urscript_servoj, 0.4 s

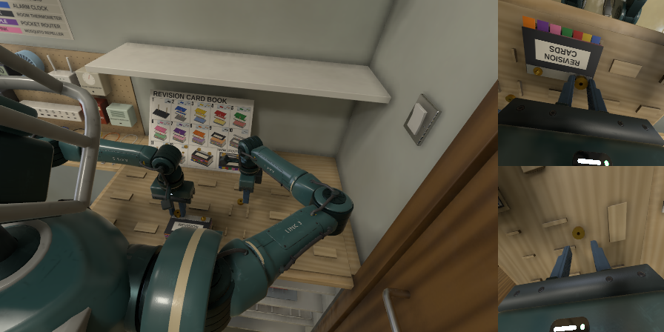R joints 81 50 -87 93 -96 86 -46, 494 -266 55, -1 0 -100, 100 -3 -1, 36. L joints 86 6 -92 97 -94 89 -90, 370 -61 83, 0 0 -100, 4 100 0, 24. Torso joints 346. Base. Camera -96 -286 700, 76 3 -65, 9 -99 6
servoj([1.4066, 0.8749, -1.5230, 1.6176, -1.6737, 1.5002, -0.7973]) # right
rq_move(171) # right
servoj([1.5040, 0.0986, -1.5979, 1.6995, -1.6393, 1.5456, -1.5759]) # left
rq_move(200) # left
set_torso([0.346])
set_base([0.000, 0.000, 0.0000])

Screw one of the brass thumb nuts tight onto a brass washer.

servoj([1.5207, 0.0980, -1.6151, 1.6996, -1.6256, 1.5277, -2.4905]) # left
rq_move(213) # left
set_base([0.000, 0.000, -0.0001])
